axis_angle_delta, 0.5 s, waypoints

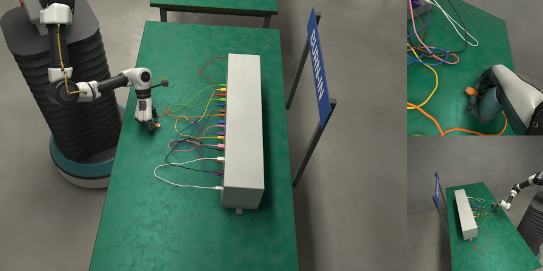R 209 -514 12, 23 -18 -96, -61 -79 0, 4, tips 19 31 108, 18 57 109, 6 44 68, -10 40 61, -21 40 55. Base. Camera -98 -1458 1344, 29 50 -82, 89 -46 3

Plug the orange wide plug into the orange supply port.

position: 8.8 1.7 6.6; rotation: -0.12 0.10 0.99 2.0; gripper: 0.0; thumb: -0.1 0.7 -0.5; index: 0.2 -1.2 -0.8; middle: 0.0 0.0 -0.5; ring: 0.0 0.1 -0.4; little: 0.0 0.1 -0.4
base: 0.0 0.0 0.0
